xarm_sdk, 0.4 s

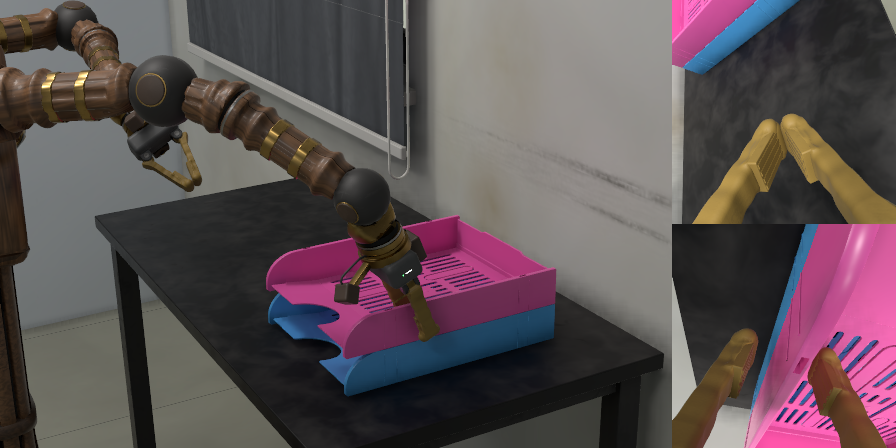R 540 -655 838, 39 2 -92, -1 100 2, 40. L 417 -122 907, 35 -70 -63, -89 -3 -46, 0. Camera -155 -1837 1501, 41 84 -36, 89 -45 -3
right.set_servo_cartesian([540.3, -654.5, 838.4, 178.7, 22.7, 179.9])
right.set_gripper_position(342)
left.set_servo_cartesian([417.3, -121.9, 907.0, -144.0, -39.1, -112.6])
left.set_gripper_position(0)

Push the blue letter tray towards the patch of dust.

right.set_servo_cartesian([540.6, -653.5, 838.0, 178.6, 22.5, 179.9])
right.set_gripper_position(2)
left.set_servo_cartesian([410.8, -131.9, 884.4, -143.1, -46.1, -103.9])
